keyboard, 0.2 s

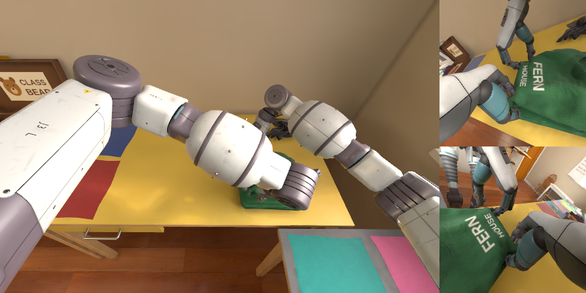R 121 584 470, 1 100 0, -84 1 -54, 36, tips 21 30 153, 30 86 154, 6 86 154. L 119 584 316, 1 100 0, 57 -1 -82, 36, tips 22 -30 153, 30 -87 155, 6 -86 154. Base. Head 0 48. Camera 1423, 0 74 67, 100 0 0

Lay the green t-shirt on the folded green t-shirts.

R> d3 f1 w2 x1 L> d1 f1 s2 x1
